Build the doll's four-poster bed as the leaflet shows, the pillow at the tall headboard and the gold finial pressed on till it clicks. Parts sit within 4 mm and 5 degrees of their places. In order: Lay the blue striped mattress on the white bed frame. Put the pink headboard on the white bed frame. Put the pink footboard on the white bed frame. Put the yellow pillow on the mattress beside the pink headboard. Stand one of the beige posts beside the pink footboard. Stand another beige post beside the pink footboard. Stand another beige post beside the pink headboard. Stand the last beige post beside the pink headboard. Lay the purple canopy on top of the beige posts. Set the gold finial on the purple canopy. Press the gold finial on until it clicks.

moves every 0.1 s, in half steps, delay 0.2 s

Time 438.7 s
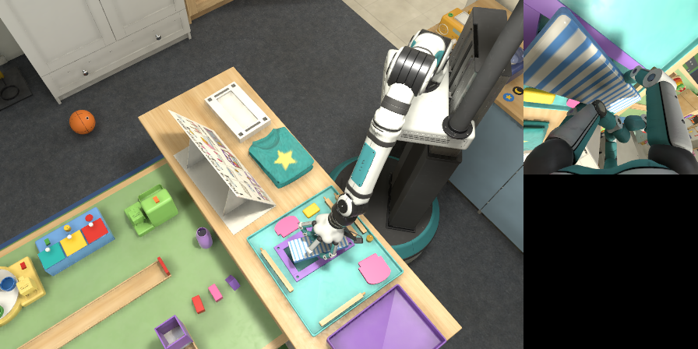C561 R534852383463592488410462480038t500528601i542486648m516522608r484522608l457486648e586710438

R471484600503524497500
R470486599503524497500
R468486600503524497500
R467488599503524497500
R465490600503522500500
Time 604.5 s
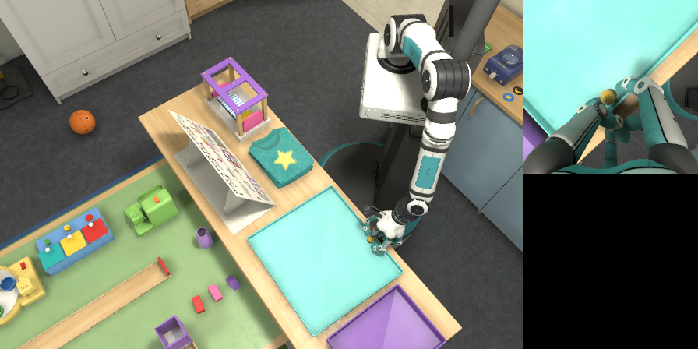C561 R587873392460590486586543529039t500528600i525492647m516522608r484522608l475492647e611722441

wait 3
Ri494502500l506502501
Rt500500501
hold
Ri494502500l507502499
hold
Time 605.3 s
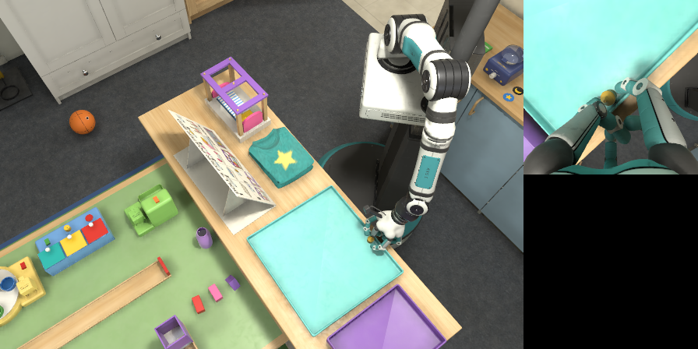C561 R587873392460590486586543529039t500528600i522493647m516522608r484522608l478493648e611722441

Rt500500499
Ri496501499l504501499
Ri494501498l506502498
Ri492501497l508502497
Ri491501496l509503496
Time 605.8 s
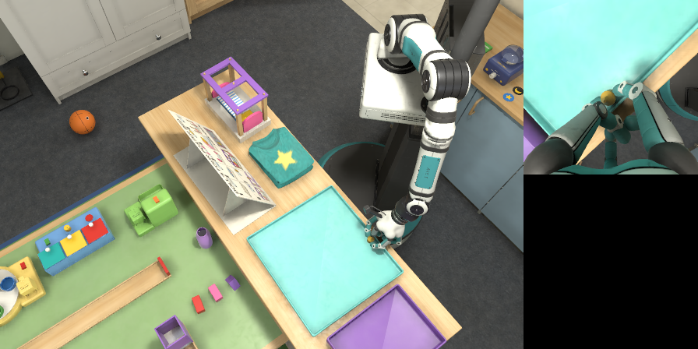C561 R587873392460590486586543529039t500528600i517495648m516522608r484522608l482494648e611722441

Rt500500501i491501495l511502495
hold
R498496504
R498488504
R498476504
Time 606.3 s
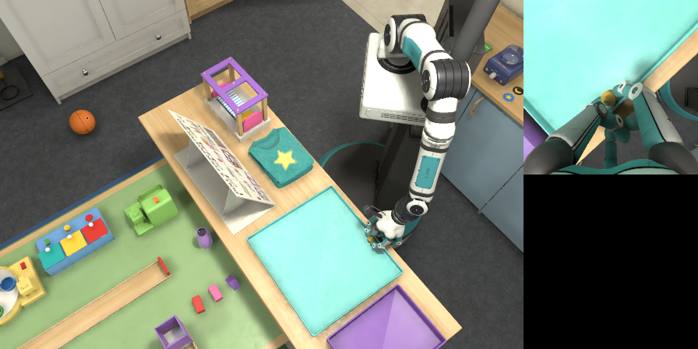C561 R587873392460590486586543529039t500528600i517495647m516522608r484522608l484496647e611722441

R488460513500504497500
R476452527500508497500
R460448546500512497500
R446450563500516497500
R436452573500518497500
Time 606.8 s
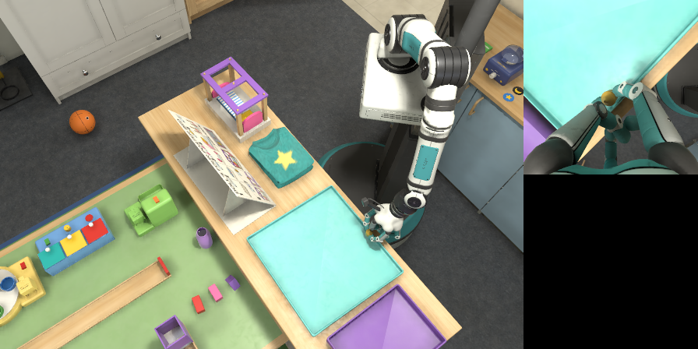C561 R582862398461591489588541524039t500528600i517495647m516522608r484522608l484496647e607712447

R433456575500518497500
R433462578500516497500
R433464578501516499500
R431464579501518499500
R431466579501518499500
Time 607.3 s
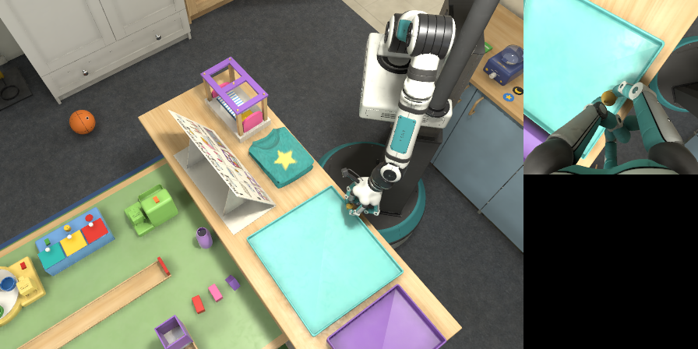C561 R566852416462592494592538511039t500528601i517495647m516522608r484522608l484496647e598700457

R431468579501516499500
R431468579501516499500
R433470581500518500500
R434472580501518501500
R433472578503518500500
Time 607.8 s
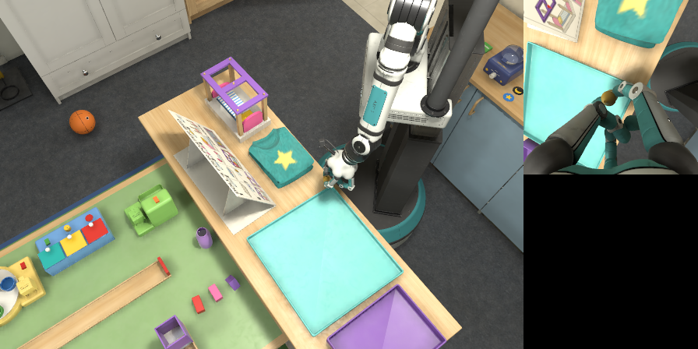C561 R547843438464593500593536496039t500528600i517495647m516522608r484522608l484496647e586691471

R431470579503518500500
R433472581501516501500
R431472579501516501500
R431472579501518501500
R431474579501518501500
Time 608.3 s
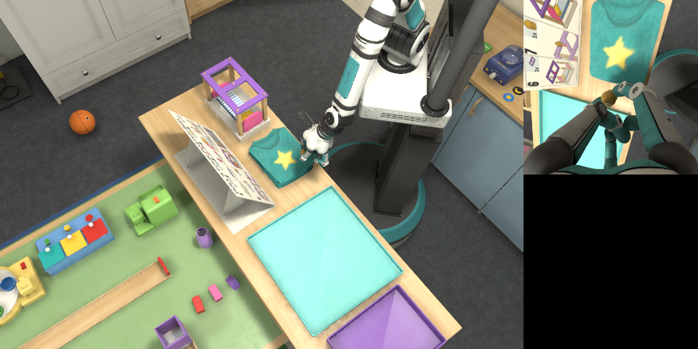C561 R527835460464593507591536481039t500528600i517495647m516522608r484522608l484496647e579684486

R431474579501518501500
R433474581501516501500
R433474581503516503500
R431476579503518503500
R431476579501518501500
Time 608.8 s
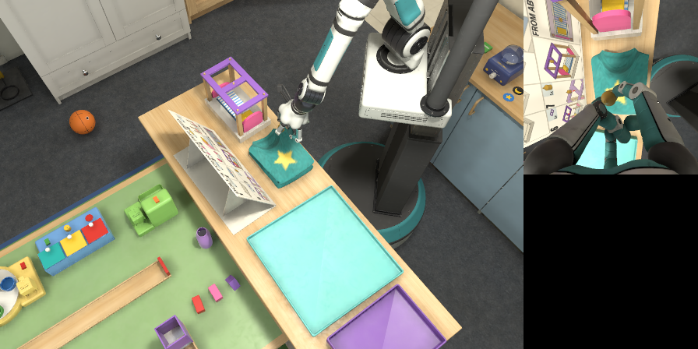C561 R506828484466593514586537465039t500528600i517495647m516522608r484522608l484496647e572682501

R433476581501518501500
R433478581503518503500
R431480579503518503500
R431480579503516503500
R433482581504516504500
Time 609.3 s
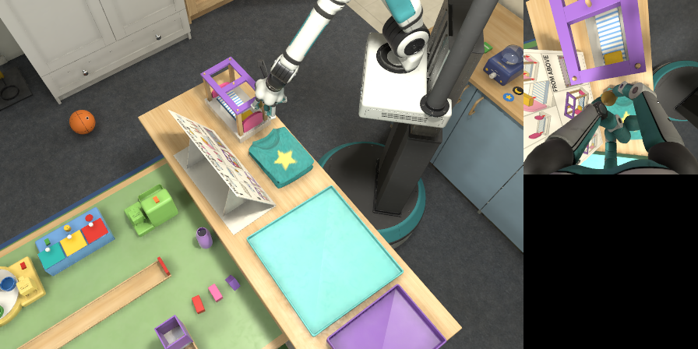C561 R488823504468593520579538453039t500528600i517495647m516522608r484522608l484496647e568682508

R436486578504518504500
R439490573501518504500
R449498561501514504500
R462506547503510503500
R478512527503506503500
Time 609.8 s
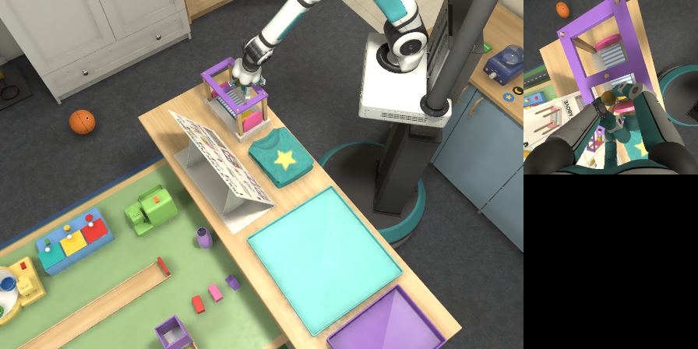C561 R470820525469591526570541441039t500528600i517495647m516522608r484522608l484496647e559687516

R492514512501504501500
R500508503
R503502500
hold
hold
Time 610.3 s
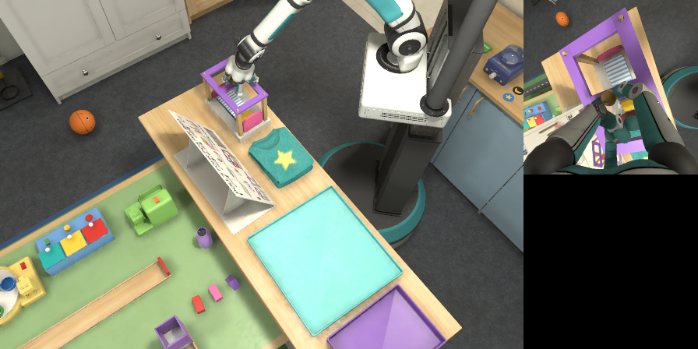C561 R465823530469591529567542438039t500528600i517495647m516522608r484522608l484496647e553691517

hold
hold
R504498502
hold
R504498502
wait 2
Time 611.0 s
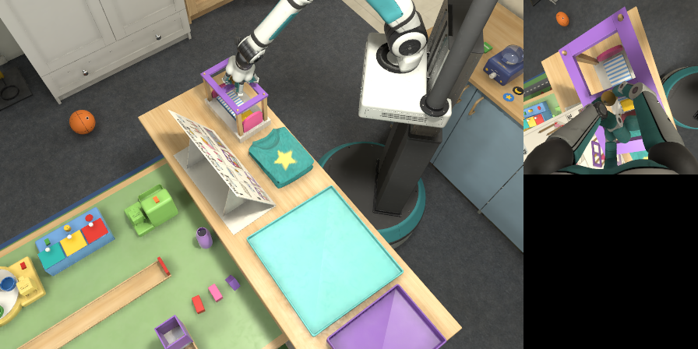C561 R466823530469591529567542438039t500528600i517495647m516522608r484522608l484496647e554690517

hold
R503500503498500504500
R503502503497500505500
R504504502
R503508500
R501510501
R501510501
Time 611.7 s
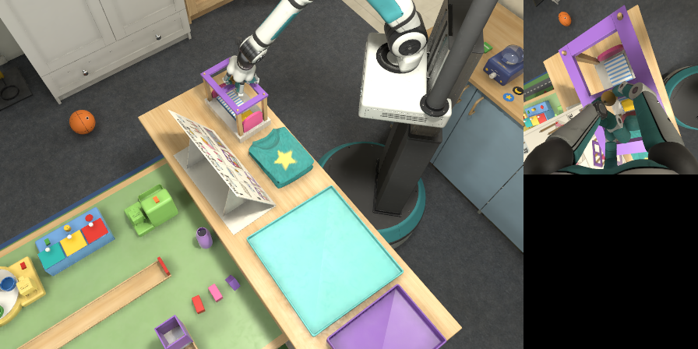C561 R466824530467590527566543438039t500528601i517495647m516522608r484522608l484496647e553691518

R503508503
hold
hold
Ri504499500l496499500
Ri506498500l494498500
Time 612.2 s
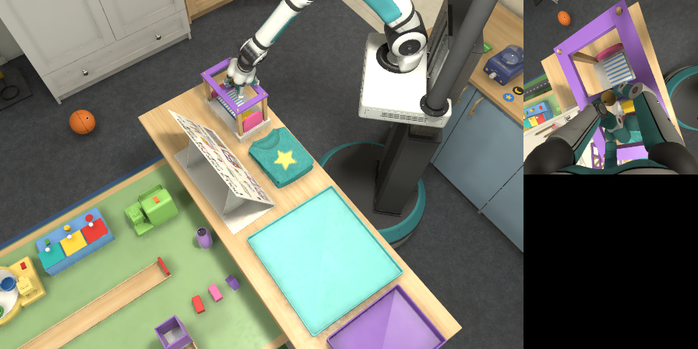C561 R466826530467590527566543438039t500528600i517495647m516522608r484522608l484496647e552692518

hold
Ri506498500l494498500
Ri505498500l495498500
Rt500500499i503499500
Ri501499500l498498500
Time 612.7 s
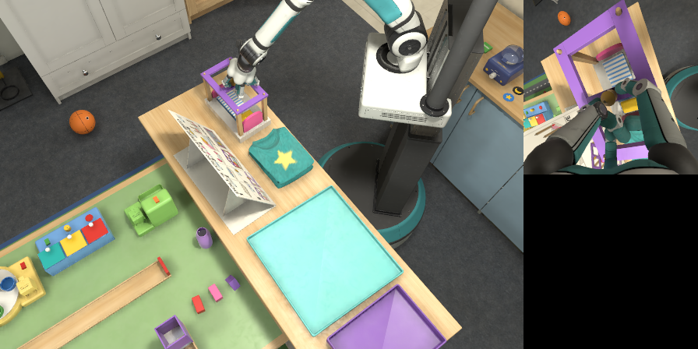C561 R466826530467590527566543438039t500528601i523493647m516522608r484522608l478494647e552692518

hold
hold
R504480499500500497500t500500501
R504464499501502492500
R500466503497502481500
R497478505493502474500
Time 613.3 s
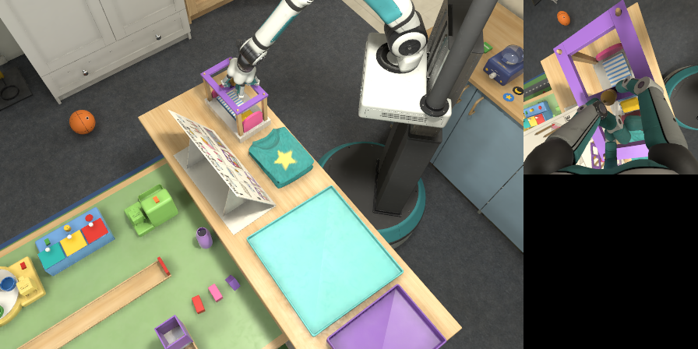C561 R466825530468591528566542438039t500528600i525492647m516522608r484522608l475492647e553691518

R494482508486502472500
R494482508480502475500t500500499
R497482508476500479500
R497484508473500481500
R497488505475500487500
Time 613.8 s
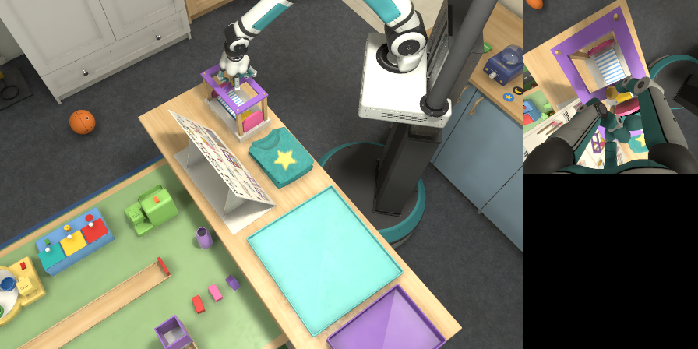C561 R465818531491598517572518433039t500528600i525492647m516522608r484522608l475492647e550693522

R498492504481500493500
R501496504489500496500t500500501
hold
hold
Rt500497514i498501491l502501491
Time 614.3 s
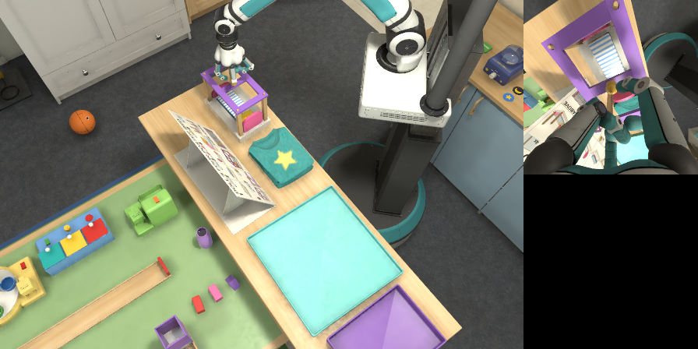C561 R464816531500600500573500432039t500528600i525492647m516522608r484522608l475492647e548695525

Rt500481539i499500467l501500467
Rt500473543i501500466l501500466
Rt500477530i504499472l498500471
Rt500487512i504499491l495499491
Rt500494504i503499497l495499497
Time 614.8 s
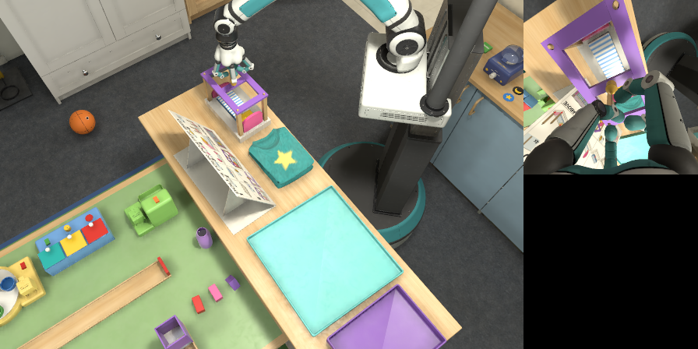C561 R464816531500600500573500432030t500515634i521493621m516522608r484522608l480493621e548695526

Rt500497502i502499498l497499498
hold
Ri500500498
Ri500500499
R503504503
R503510503
